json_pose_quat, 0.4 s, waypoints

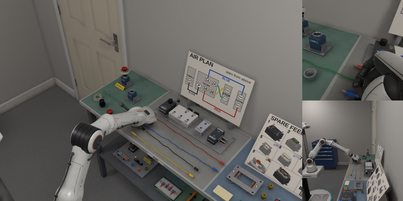R 758 262 5, -1 42 -91, 100 0 -1, 13, tips 24 42 154, 25 91 156, 9 62 105, -14 57 94, -30 56 85. Base. Camera -128 -658 1307, 55 51 -66, 67 -75 -1
{"arm": {"position": [0.758, 0.262, 0.005], "rotation": [0.155, -0.691, -0.690, -0.148], "gripper": 0.013, "thumb": [0.024, 0.042, 0.154], "index": [0.025, 0.091, 0.156], "middle": [0.009, 0.062, 0.105], "ring": [-0.014, 0.057, 0.094], "little": [-0.030, 0.056, 0.085]}, "base": [0.000, 0.000, 0.000]}

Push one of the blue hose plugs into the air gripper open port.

{"arm": {"position": [0.764, 0.262, -0.005], "rotation": [0.156, -0.686, -0.695, -0.148], "index": [0.024, 0.091, 0.156], "ring": [-0.014, 0.057, 0.093]}}
